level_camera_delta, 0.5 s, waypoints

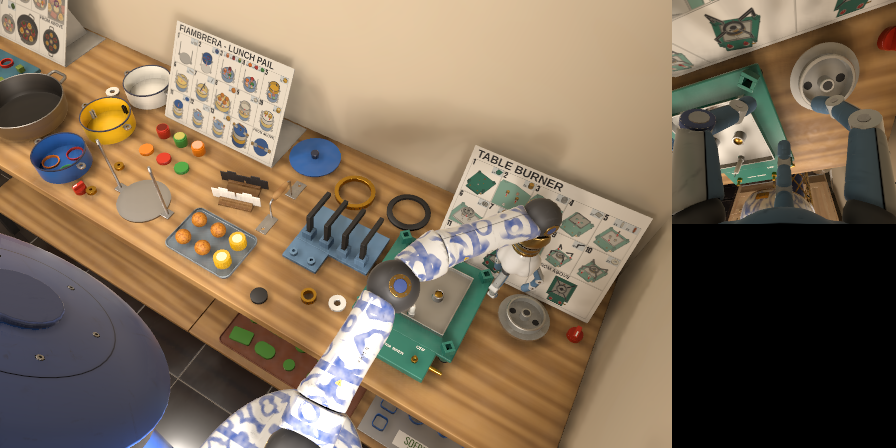R 400 1088 616, -1 100 0, 21 0 -98, 70, tips 0 -43 146, 37 21 147, -37 22 147. Base. Camera 2079, 1 81 58, 100 -1 0

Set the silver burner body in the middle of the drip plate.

R550519469501508499514t500492500i508504500m493504500 B500500500
